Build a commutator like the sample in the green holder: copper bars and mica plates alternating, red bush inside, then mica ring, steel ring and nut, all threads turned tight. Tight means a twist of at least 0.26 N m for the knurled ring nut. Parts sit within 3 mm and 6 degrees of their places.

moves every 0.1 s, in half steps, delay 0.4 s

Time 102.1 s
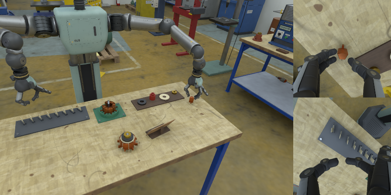C535 R359652449500600500540500592015t500483629i523597634m500515630r477601631e295561480 L584679521500600500402500520027t500523644i523479646m500479646r477401633e535582573

Lt500496500i500504500m500505500
Li500504500m500505500
Ri500504496 Lt500496501i500504500m500499500
Lt500502500i500505500m500499499
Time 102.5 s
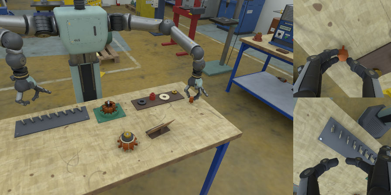C535 R359652449500600500540500592015t500483629i523597634m500515630r477601631e295562480 L584680521500600500402500520017t500519644i523483646m500485647r477401633e535583573

Ri500504497 Lt500502500i500505500
Ri500502498 Li500506500
Ri500504497 Li500506499m500499500
Li500506499
Ri500501499 Lt500499499i500502499
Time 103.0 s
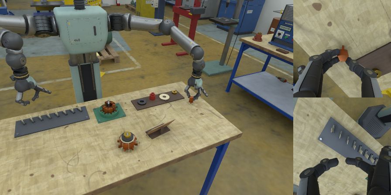C535 R359652449500600500540500592015t500483629i523599632m500515630r477601631e295562480 L583680521500600500402500520015t500518645i523487647m500485646r477401633e535583573

Lt500494498i500504498m500504499r500498498
Ri500501499 Lt500492497i500505497m500505498r500502502
L499494503t500492498r500505504
L498484501t500492497i500505498m500506498r500506504
